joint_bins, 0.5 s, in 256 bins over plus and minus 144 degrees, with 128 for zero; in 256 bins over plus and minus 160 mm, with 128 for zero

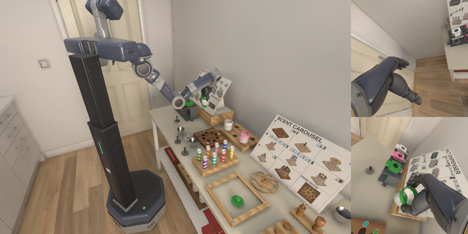R joints 35 43 -1 69 38 -103 -72, 526 -374 246, 0 -1 -100, 65 76 -1, 51, tips 16 13 124, 24 78 125, 7 78 125, -10 43 56, -22 42 51. L joints -95 -67 142 121 77 -111 16, 352 368 465, 0 0 -100, -100 0 0, 96, tips 15 12 123, 21 -106 124, 4 -106 125, -13 -107 122, -28 -104 102. Torso joints 741. Base. Camera -565 -930 803, 68 53 -51, 60 -80 -4

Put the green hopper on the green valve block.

122 131 124 123 132 124 120 96 128 128 128 128 128 128 128 128 128 128 128 128 128 128 128 128 128 128 128 128 128 128 255 128 128 128 128 128 128 128 128 128 128 128 128 128 128 128 128 128 128 128
